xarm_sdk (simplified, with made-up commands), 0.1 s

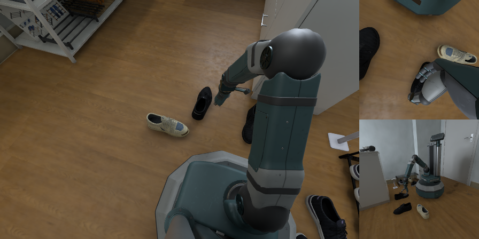R 563 135 219, 70 -19 -69, -60 37 -71, 44, tips 15 17 124, 21 76 125, 4 76 125. Base. Head 20 63. Camera -1 195 948, 43 15 -89, 34 -94 0
arm.set_servo_cartesian([563.1, 135.0, 219.3, -134.0, 8.1, -113.1])
arm.set_gripper_position(389)
arm.move_thumb(15.1, 17.1, 124.0)
arm.move_index(21.4, 76.0, 125.0)
arm.move_middle(3.6, 76.2, 124.9)
base.move(0.0, 0.0, 0.0)
head.move(19.9, 63.0)

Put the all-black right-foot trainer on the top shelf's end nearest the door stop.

arm.set_servo_cartesian([557.2, 184.5, 223.7, -137.5, 4.1, -104.0])
arm.set_gripper_position(392)
arm.move_thumb(15.2, 16.5, 124.1)
arm.move_index(21.4, 75.8, 124.9)
arm.move_middle(3.6, 76.1, 124.9)
